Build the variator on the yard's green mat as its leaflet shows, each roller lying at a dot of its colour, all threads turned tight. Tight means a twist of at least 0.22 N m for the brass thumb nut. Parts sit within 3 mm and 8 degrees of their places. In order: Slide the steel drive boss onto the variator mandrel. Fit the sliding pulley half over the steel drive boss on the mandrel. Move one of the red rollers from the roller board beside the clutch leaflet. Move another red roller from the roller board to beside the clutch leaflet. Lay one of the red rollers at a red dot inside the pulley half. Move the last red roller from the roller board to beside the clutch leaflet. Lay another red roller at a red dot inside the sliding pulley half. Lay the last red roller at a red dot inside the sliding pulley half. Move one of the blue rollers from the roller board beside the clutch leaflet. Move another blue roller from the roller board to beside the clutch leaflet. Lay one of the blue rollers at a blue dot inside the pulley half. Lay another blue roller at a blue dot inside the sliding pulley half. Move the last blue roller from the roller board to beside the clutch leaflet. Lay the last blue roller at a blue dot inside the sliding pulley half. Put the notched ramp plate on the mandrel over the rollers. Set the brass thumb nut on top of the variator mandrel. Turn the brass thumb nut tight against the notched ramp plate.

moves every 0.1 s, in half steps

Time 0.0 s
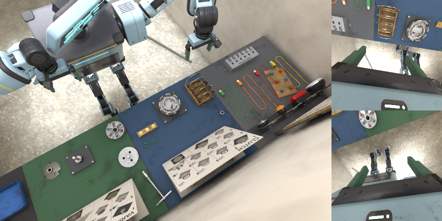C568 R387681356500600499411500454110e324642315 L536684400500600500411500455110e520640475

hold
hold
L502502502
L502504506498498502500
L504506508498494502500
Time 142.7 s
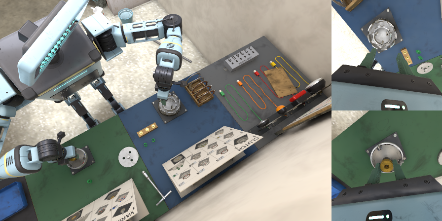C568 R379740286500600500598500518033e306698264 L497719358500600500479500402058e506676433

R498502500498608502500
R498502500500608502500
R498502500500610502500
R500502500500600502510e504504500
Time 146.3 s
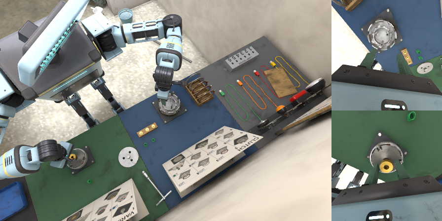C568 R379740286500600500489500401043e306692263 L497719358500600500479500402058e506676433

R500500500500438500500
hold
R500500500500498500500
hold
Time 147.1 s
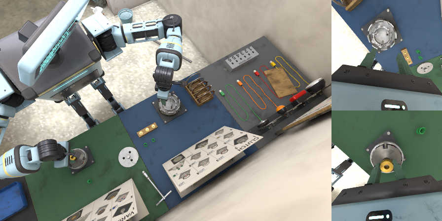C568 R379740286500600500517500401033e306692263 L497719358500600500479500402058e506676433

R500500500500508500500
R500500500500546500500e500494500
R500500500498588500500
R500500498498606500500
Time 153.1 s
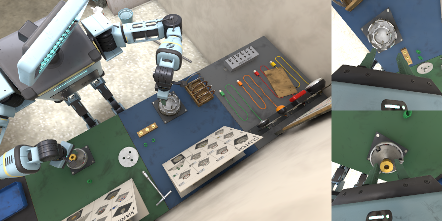C568 R379740286500600500469500405043e306693264 L497719358500600500479500402058e506676433

R500500500500400500500e500492498
R500500500500438500500
R500498500500478500500
hold
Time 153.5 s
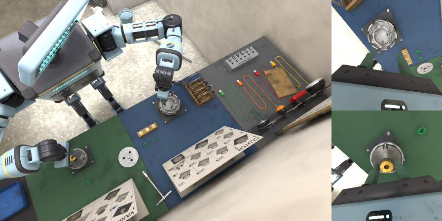C568 R379740286500600500517500401043e306691263 L497719358500600500479500402058e506676433

hold
R500502500500502500460
R500502500500500500460
R500500500500500500465
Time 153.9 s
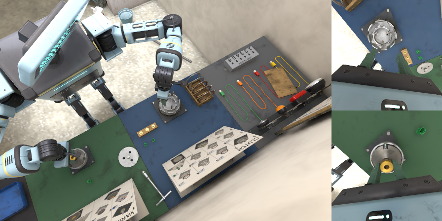C568 R379740286500600500517500401033e306692263 L497719358500600500479500402058e506676433

hold
R500500498500508500500
R500500498500546500500
R500500498498588500500
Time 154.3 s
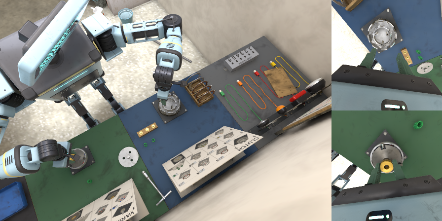C568 R379740286500600500492500400033e306692263 L497719359500600500479500402058e506676433

R500500498498606500500
R500500498498608500500e500500500
R500500498498608500500
R500500498498608502500
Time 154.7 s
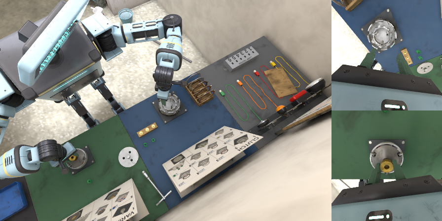C568 R379740286500600501421501438033e305693264 L497719358500600500479500402058e506676433

R500500498498610502500
R500500498498608500500e500500500
R500500498498608500500
R498500498498608502500
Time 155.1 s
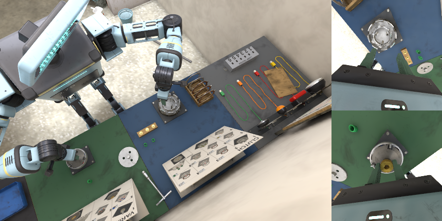C568 R379741286501600501401501516033e305694264 L497719358500600500479500402058e506676433

R498500498498608502500
R498500498498608502500
R498500498498610502500e502500500
R498500498500610502500
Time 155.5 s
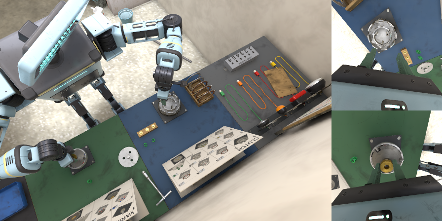C568 R379741286501600500445500584033e306695264 L497719358500600500479500402058e506676433

R498500498500608500500
R498500498498608502500
R498500500500608502500e502502500
R498500500500610500500
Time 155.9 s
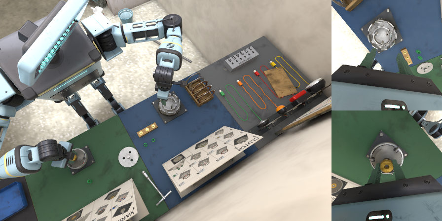C568 R379741286500600500515500599033e306696264 L497719358500600500479500402058e506675433

R498500500498608500500
R498500500498608502500
R498500500500608502500e502502500
R498500500498606502500
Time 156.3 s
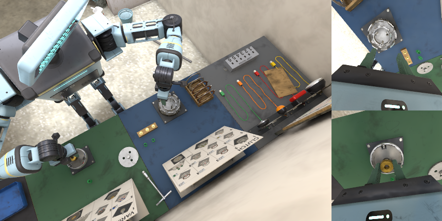C568 R379741286500600500588499547033e306697264 L497719358500600500479500402058e506675433

R498500500498608502500
R498500500500608502500
R498500500500608502500e502502500
R498500500498608502500
